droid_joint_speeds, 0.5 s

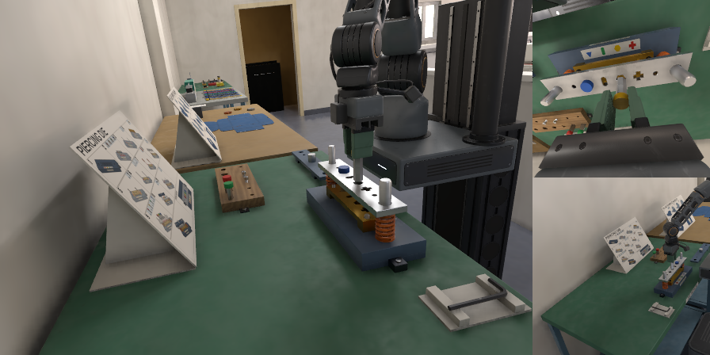R joints -47 13 121 0 46 47, 315 272 174, 0 0 -100, 0 100 0, 23. Torso joints 569. Base. Camera 592 870 371, -14 -93 -34, -98 19 -11

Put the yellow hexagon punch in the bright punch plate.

[0.00, 0.04, 0.01, 0.00, -0.05, 0.00, 1.00, 0.000, 0.000, 0.000, 0.000]
